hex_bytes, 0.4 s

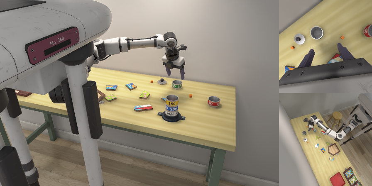R 195 544 1163, 22 95 23, 76 -2 -64, 77. Base. Camera 663, -1 49 87, 100 1 0

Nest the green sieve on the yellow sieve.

97C6B4A9880982E86F4CD800800800
